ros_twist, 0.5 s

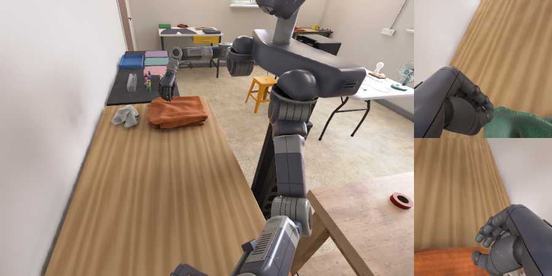R 413 -350 992, 5 8 -100, 50 86 9, 13, tips 15 33 125, 21 61 126, 4 61 125, -12 62 121, -28 64 109. L 437 528 944, 0 1 -100, -73 69 0, 0, tips 16 -38 124, 21 -49 125, 4 -46 125, -13 -47 122, -27 -49 109. Base. Camera 448 661 1507, -19 -76 -62, -98 22 4

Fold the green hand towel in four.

right_twist: {linear: {x: 0.000, y: 0.000, z: 0.000}, angular: {x: 0.00, y: 0.00, z: 0.00}}
right_gripper: {position: 0.014}
right_thumb: {thumb_x: 0.000, thumb_y: 0.000, thumb_z: 0.000}
right_index: {index_x: 0.000, index_y: 0.000, index_z: 0.000}
right_middle: {middle_x: 0.000, middle_y: 0.000, middle_z: 0.000}
right_ring: {ring_x: 0.000, ring_y: 0.000, ring_z: 0.000}
right_little: {little_x: 0.000, little_y: 0.000, little_z: 0.000}
left_twist: {linear: {x: -0.008, y: -0.016, z: 0.099}, angular: {x: -0.01, y: 0.00, z: 0.04}}
left_gripper: {position: 0.000}
left_thumb: {thumb_x: 0.000, thumb_y: 0.000, thumb_z: 0.000}
left_index: {index_x: 0.000, index_y: 0.000, index_z: 0.000}
left_middle: {middle_x: 0.000, middle_y: 0.000, middle_z: 0.000}
left_ring: {ring_x: 0.000, ring_y: 0.000, ring_z: 0.000}
left_little: {little_x: 0.000, little_y: 0.000, little_z: 0.000}
cmd_vel: {linear: {x: 0.000, y: 0.000}, angular: {z: 0.000}}
